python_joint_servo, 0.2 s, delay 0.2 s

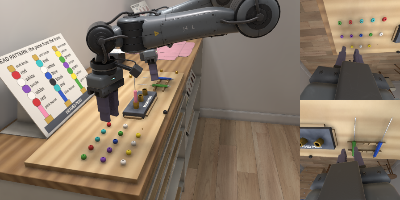R joints -6 5 -4 82 -63 -79 58, 301 -178 82, -15 8 -99, 13 -99 -10, 26. L joints -16 -2 8 104 15 -88 -40, 328 305 150, 0 0 -100, -30 -95 -1, 27. Torso joints 745. Base. Camera 65 935 502, 21 -88 -42, -98 -21 -4
right.servo_j([-0.102, 0.094, -0.063, 1.440, -1.108, -1.376, 1.017])
right.gripper.move(0.026)
left.servo_j([-0.278, -0.043, 0.131, 1.815, 0.256, -1.531, -0.698])
left.gripper.move(0.027)
torso.move(0.745)
base.move(0.000, 0.000, 0.000)

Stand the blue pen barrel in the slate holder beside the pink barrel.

right.servo_j([0.100, -0.049, 0.293, 1.108, -1.246, -1.735, 0.956])
